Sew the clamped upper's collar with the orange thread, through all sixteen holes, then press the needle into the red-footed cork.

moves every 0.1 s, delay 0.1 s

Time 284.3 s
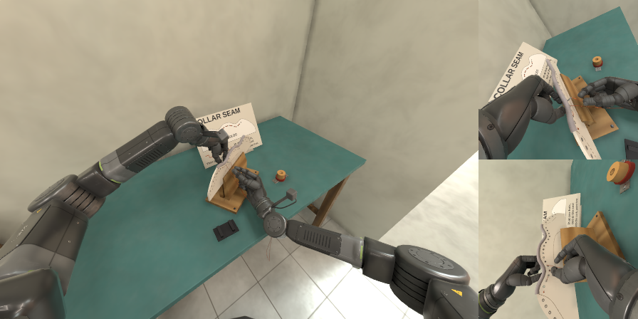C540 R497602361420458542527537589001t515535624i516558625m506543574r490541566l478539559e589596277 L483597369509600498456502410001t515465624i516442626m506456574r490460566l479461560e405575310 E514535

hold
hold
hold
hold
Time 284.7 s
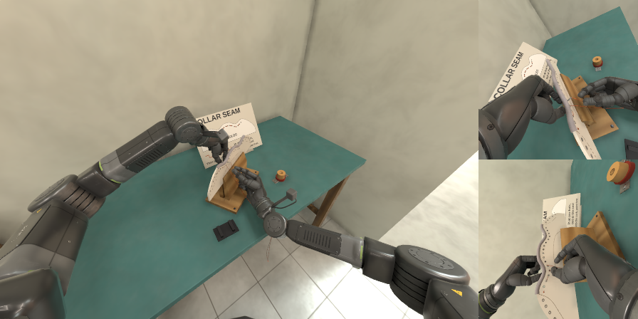C540 R497602361420458542527537589001t515535624i516558625m506543574r490541566l478539559e589596277 L483597369509600498456502410001t515465624i516442626m506456574r490460566l479461560e405575310 E514535

hold
hold
hold
hold
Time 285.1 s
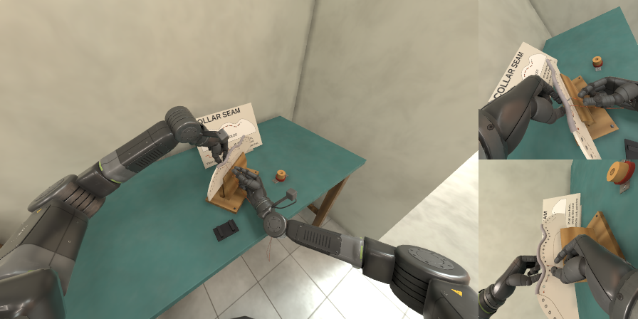C540 R497602361420458542527537589001t515535624i516558625m506543574r490541566l478539559e589596277 L483597369509600498456502410001t515465624i516442626m506456574r490460566l479461560e405575310 E514535

hold
hold
hold
hold
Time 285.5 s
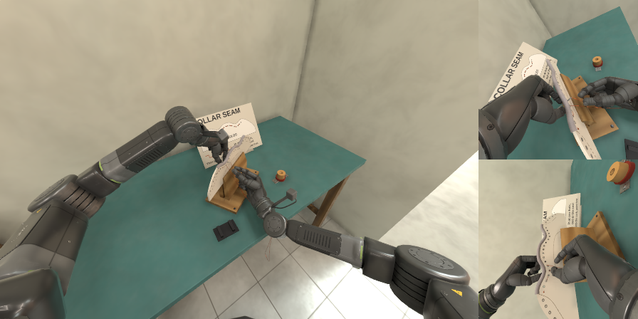C540 R497602361420458542527537589001t515535624i516558625m506543574r490541566l478539559e589596277 L483597369509600498456502410001t515465624i516442626m506456574r490460566l479461560e405575310 E514535

hold
hold
hold
hold
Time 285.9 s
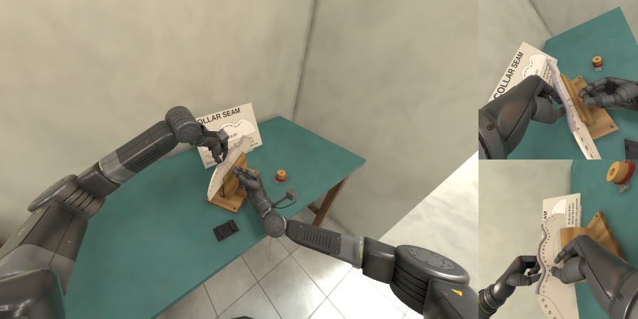C540 R497602361420458542527537589001t515535624i516558625m506543574r490541566l478539559e589596277 L483597369509600498456502410001t515465624i516442626m506456574r490460566l479461560e405575310 E514535

hold
hold
hold
hold
Lt500495500i500505500
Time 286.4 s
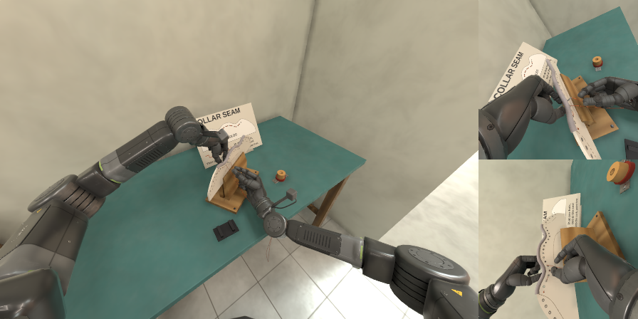C540 R497602361420458542527537589001t515535624i516558625m506543574r490541566l478539559e589596277 L483597369509600498456502410001t515465624i516442626m506456574r490460566l479461560e405575310 E514535

hold
Lt500495500i501506500
hold
Lt501497499i501504499m500500499r500500499l500500499
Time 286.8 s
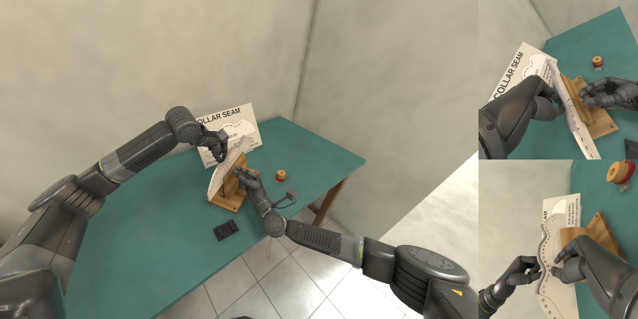C540 R497602361420458542527537589001t515535624i516558625m506543574r490541566l478539559e589596277 L483597369509600498456502410000t515461625i516446626m506456574r490460566l479461560e405575310 E514535

L499499500m500500498r500499498l500500498
R503497499500500501500 L496500501t500495498i500505498m500500497
R508494500501500504500 L493500503t500495499r500499498l500500498
R511489502502499508500e503500498 L490501504
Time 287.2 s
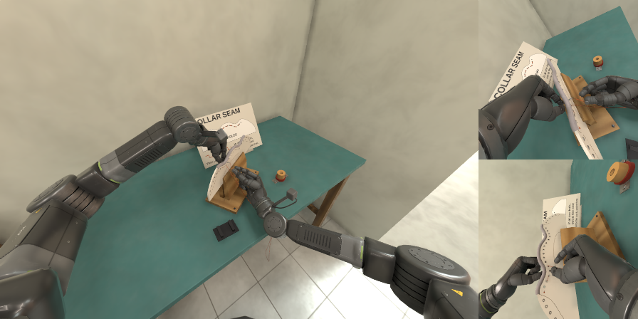C540 R497602361420457542527537589001t515535624i516558625m506543574r490541566l478539559e589596277 L482597369509600498456502410000t515460624i516447626m506456572r490459564l479461558e404575309 E514535

R511483507503496513500e500499501 L489501505
R508482509502492511500 L485501506
R506487506501487502500 L479500507
R505492501500486493500 L470499505499499501500
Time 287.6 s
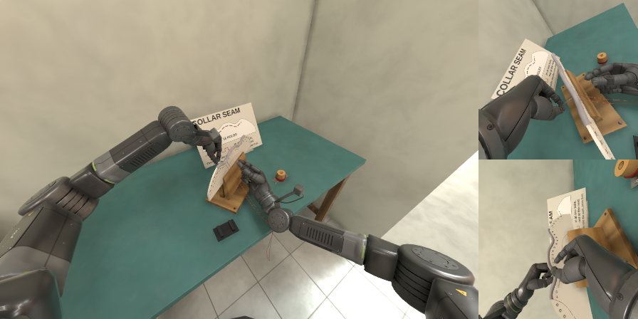C540 R501596364424445535515538591001t515535624i516558625m506543574r490541566l478539559e590595277 L477598372509600498456502410000t515460625i516447626m506456571r491459563l479461557e402575308 E514535

R504497499498487487500 L459499498497499503500
R503498499497489484500 L450499491496499505500e471487479
R502498500497490482500 L444500487495499505500
R501497500498491481500 L443499486495498506500
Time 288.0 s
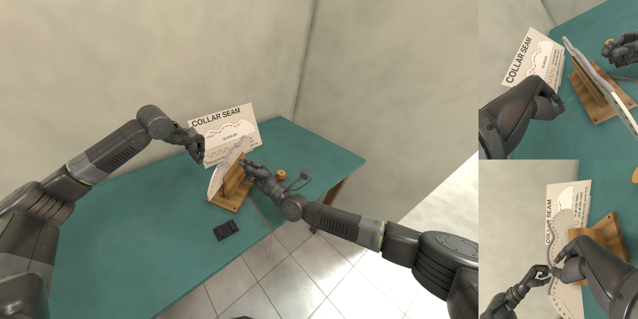C540 R502595364411461522506539592001t515535624i516558625m506543574r490541566l478539559e596586279 L460598371505600494458496410000t515460625i516447626m506456571r491459563l479461557e393572302 E514535

R501498501498493481500 L443499486495498506500
R501496501498494481500e506468508 L444498485495498506500
R501496501498494481500 L444498485495499506500
R501494500498494480500 L444497484495499507500
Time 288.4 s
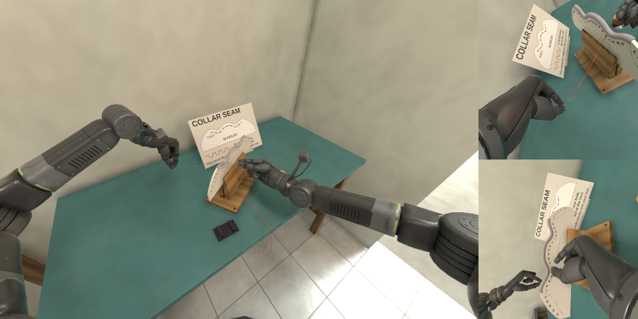C540 R501596364402486514507540591001t515535624i516558625m506543574r490541566l478539559e599574282 L437598365497599487461487409000t515460625i516447626m506456571r491459563l479461557e382567291 E514535

R501494500498495480500e501474505 L444497483495498508500
R501493500498496480500e499476505 L445496482495498508500
R501494500498496480500e496477506 L445495482495498507500
R500495498497496480500e495476506 L446495481495498507500
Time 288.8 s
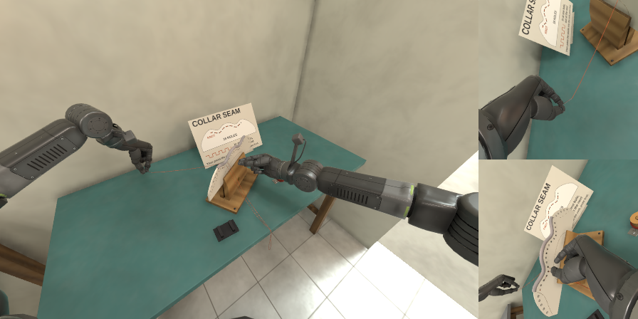C540 R502595365401514507512540591001t515535624i516558625m506543574r490541566l478539559e600563284 L414597359488597480464477409000t515460625i516447626m506456571r491459563l479461557e375560281 E514535

R500494498497496481500e493475506 L446494481496498508500
R500494497497497480500 L446494479496499508500
R501495497497498480500 L447492479496499508500
R501495497497500480500 L448492478496499508500
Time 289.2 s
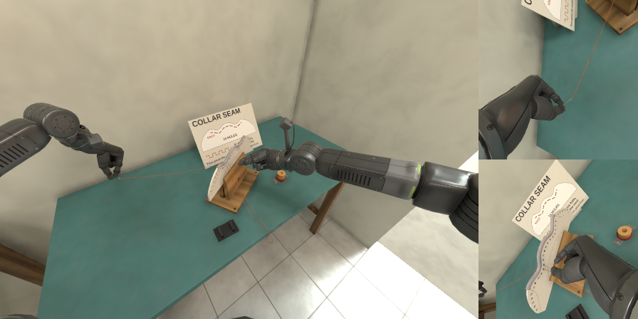C540 R502594364408540501519540590001t515535624i516558625m506543574r490541566l478539559e598553287 L391596351479594474469469410000t515460625i516447626m506456571r491459563l479461557e370553270 E514535

R500496498497501480500 L448491477496498509500
R500496499498502481500 L448490475496498509500
R499497499498503482500 L449490475496499509500
R498497499498504484500e475475506 L450489474496499509500e498487479
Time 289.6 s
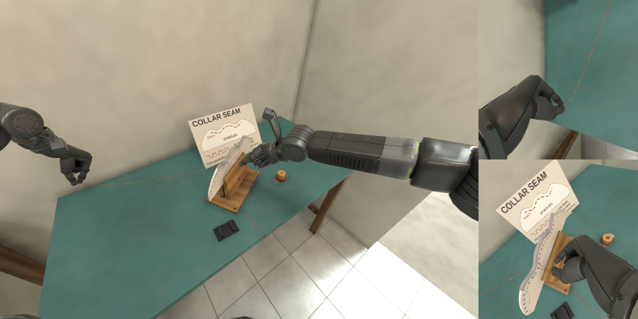C540 R503594364422563501530536588001t515535624i516558625m506543574r490541566l478539559e592542289 L370592342469590469475460412000t515460625i516447626m506456571r491459563l479461557e368546261 E514535

R497498500499505487500 L450488473497499509500e498489480
R498499501500504491500 L450486472497499508500
L451485471497499509500
L453484470497499509500
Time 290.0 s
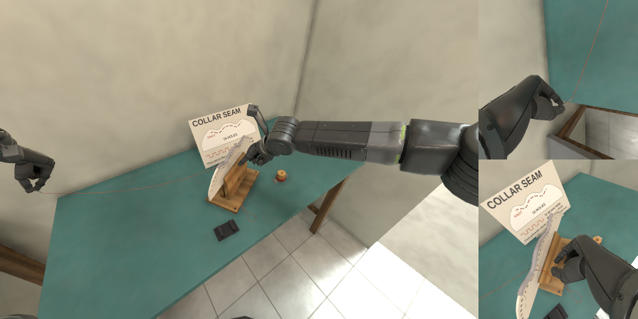C540 R502594364434575504541532586001t515535624i516558625m506543574r490541566l478539559e584534291 L350588331459584464481454413000t515460625i516447626m506456571r491459563l479461557e367541253 E514535

L454483469497499509500
L455483469497499509500
L455483468497499509500
L456483467497499509500
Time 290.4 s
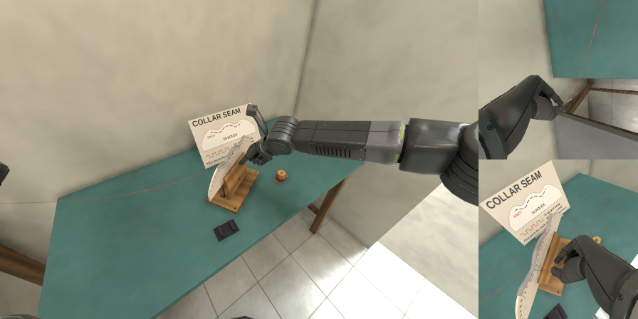C540 R502594364434575504541532586001t515535624i516558625m506543574r490541566l478539559e584534291 L330581319450577460488448415000t515460625i516447626m506456571r491459563l479461557e368535245 E514535

L456482466497499509500
L457481465497499509500
L458481464498499509500
R501499499 L459481463498499510500
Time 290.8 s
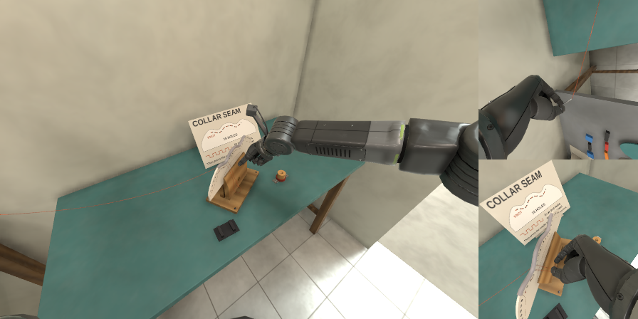C540 R502594364434575504541532586001t515535624i516558625m506543574r490541566l478539559e584534291 L312574305442569456496444417000t515460625i516447626m506456571r491459563l479461557e369531238 E514535

L460482462497499510500
L461482461497498510500
L462483461497498510500
L462483460497499511500
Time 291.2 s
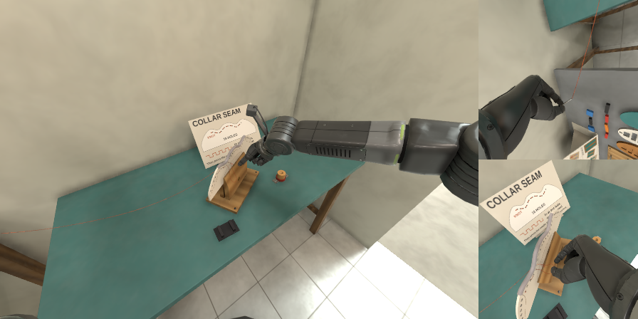C540 R502594364434575504541532586001t515535624i516558625m506543574r490541566l478539559e584534291 L295567290434559453506441419000t515460625i516447626m506456571r491459563l479461557e370529232 E514535

L463484459496499512500
L464484458496498512500
L465484457495498512500
R501499500 L465484457495498512500
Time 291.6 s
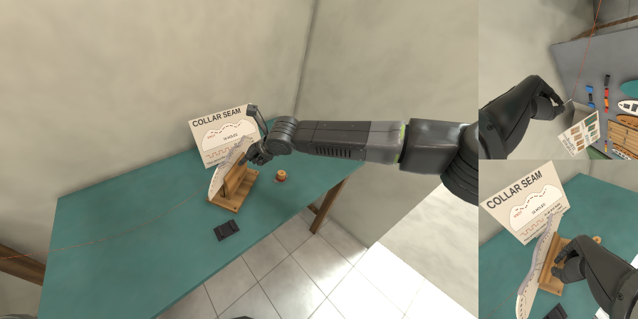C540 R502594364434575504541531586001t515535624i516558625m506543574r490541566l478539559e584534292 L280561273427545448517439423000t515460625i516447626m506456571r491459563l479461557e372527227 E514535

L467484456495498513500
L468483455496497513500
L470482454496498513500
L472481454496498513500
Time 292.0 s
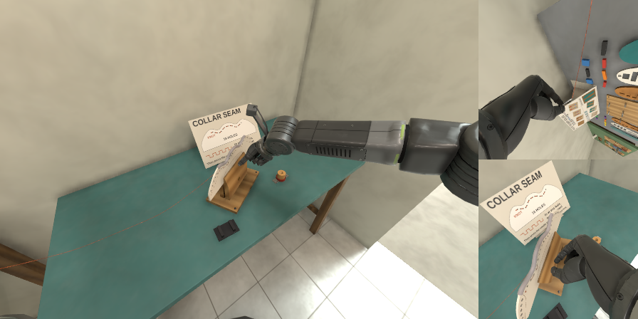C540 R502594364434575504541531586001t515535624i516558625m506543574r490541566l478539559e584534292 L266554255423529443530438427000t515460625i516447626m506456571r491459563l479461557e373528224 E514535

L474481452496498514500
L476481453496497514500
L479482454497497514500
L484484459498498512500
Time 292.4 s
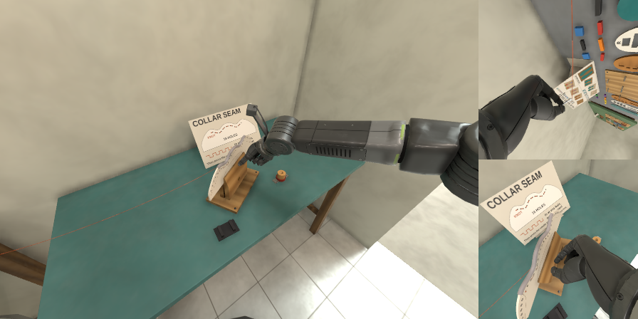C540 R502594364434575504541531586001t515535624i516558625m506543574r490541566l478539559e584534292 L255547236421511439544441432000t515460625i516447626m506456571r491459563l479461557e373530220 E514535

L489487467499498510500
L494490478500499507500
L498495490
hold
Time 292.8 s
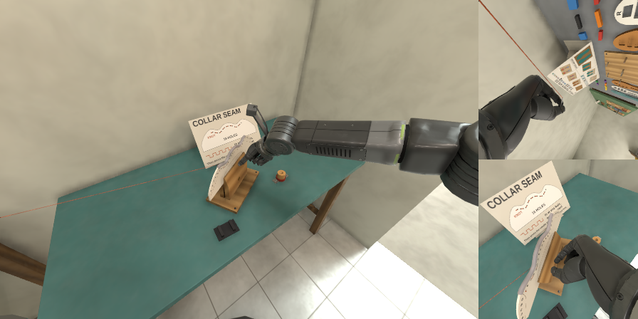C540 R502594364434575504541531586001t515535624i516558625m506543574r490541566l478539559e584534292 L250542224422501438552446434000t515460625i516447626m506456571r491459563l479461557e373532217 E514535

hold
hold
hold
L502498501
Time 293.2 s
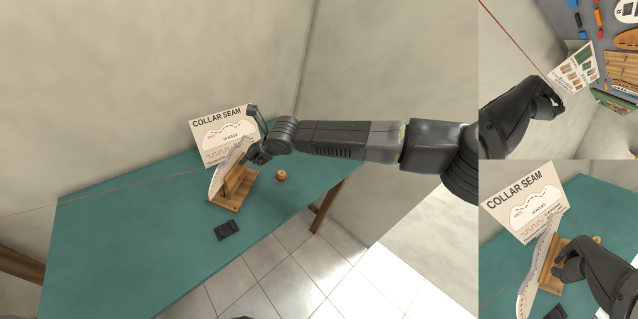C540 R502594364434575504541531586001t515535624i516558625m506543574r490541566l478539559e584534292 L250542224422501438552446434000t515460625i516447626m506456571r491459563l479461557e374532217 E514535

R501500501 L502498503
R502501502
L502498503
hold
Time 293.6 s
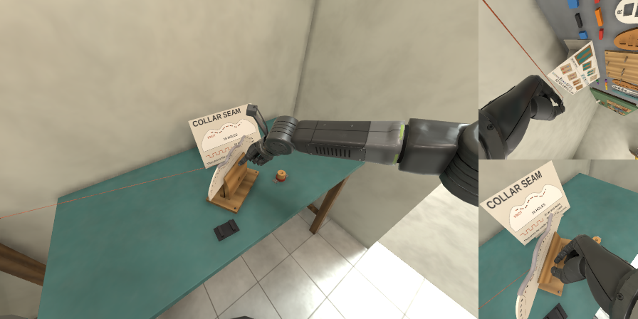C540 R502594365434575504541531586001t515535624i516558625m506543574r490541566l478539559e584534292 L250542224422501438552446434000t515460625i516447626m506456571r491459563l479461557e373532217 E514535

R501499500
hold
L502498501
L507499508502499497500
L513499518504498494500
